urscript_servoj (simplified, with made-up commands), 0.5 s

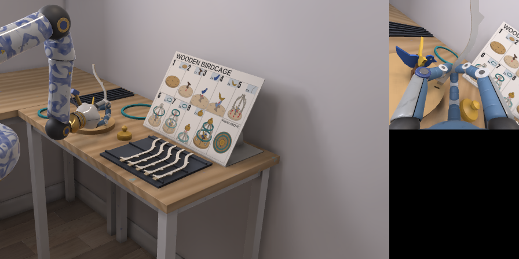R joints -14 67 2 119 -10 -93 87, 602 193 884, 91 42 -5, 42 -91 1, 6, tips 0 -14 146, 8 5 144, -8 5 146. Torso joints 565. Base. Camera -170 -1206 1478, 60 70 -38, 78 -63 6
servoj([-0.2399, 1.1748, 0.0305, 2.0729, -0.1819, -1.6206, 1.5104])
rq_move(245)
set_thumb([0.000, -0.014, 0.146])
set_index([0.008, 0.005, 0.144])
set_middle([-0.008, 0.005, 0.146])
set_torso([0.565])
set_base([0.000, 0.000, 0.0000])

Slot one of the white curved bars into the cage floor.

servoj([-0.2471, 1.1788, 0.0331, 2.0728, -0.1626, -1.5849, 1.4942])
rq_move(203)
set_thumb([0.000, 0.018, 0.122])
set_index([-0.014, -0.015, 0.124])
set_middle([0.019, -0.021, 0.117])
set_base([0.000, 0.000, 0.0001])
